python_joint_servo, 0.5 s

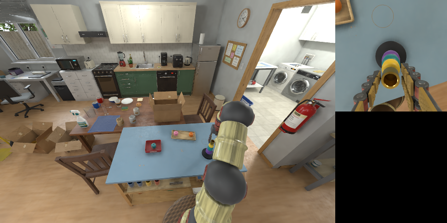R joints 57 23 30 82 0 46 168, 364 -519 196, 0 1 -100, -72 -70 0, 40. Torso joints 334. Base. Camera 49 138 1000, 67 -42 -61, -53 -85 0
arm.servo_j([1.001, 0.393, 0.524, 1.424, 0.001, 0.803, 2.939])
arm.gripper.move(0.040)
torso.move(0.334)
base.move(0.000, 0.000, 0.000)

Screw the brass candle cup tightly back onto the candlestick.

arm.servo_j([1.002, 0.394, 0.525, 1.423, 0.004, 0.802, 2.431])
